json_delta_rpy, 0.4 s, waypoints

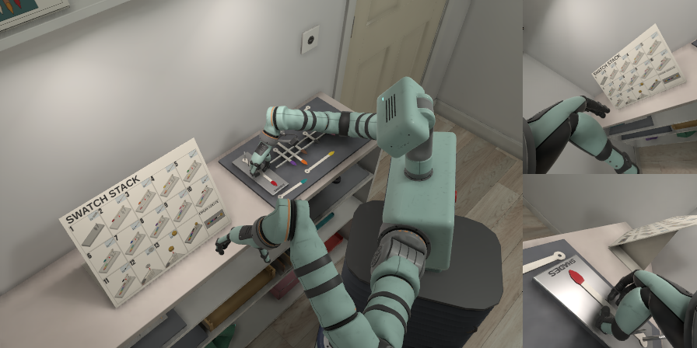R 532 -136 25, -5 3 -100, 51 86 0, 5, tips 15 26 91, 15 52 91, 5 36 62. L 420 356 329, 0 0 -100, -100 0 0, 81, tips 13 10 103, 18 -89 104, 3 -90 105. Base. Camera 235 859 1184, 19 -64 -75, -96 -29 0

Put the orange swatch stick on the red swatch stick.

{"right": {"position": {"x": -26.7, "y": -42.9, "z": 30.6}, "rotation": {"roll": -2.1, "pitch": -3.7, "yaw": 0.5}, "thumb": {"thumb_x": 0.1, "thumb_y": 0.1, "thumb_z": 0.0}, "index": {"index_x": 0.0, "index_y": -0.5, "index_z": 0.1}, "middle": {"middle_x": 0.0, "middle_y": 0.1, "middle_z": 0.2}}, "left": {"position": {"x": 0.1, "y": 0.5, "z": -0.2}, "rotation": {"roll": 0.1, "pitch": 0.0, "yaw": 0.0}}}
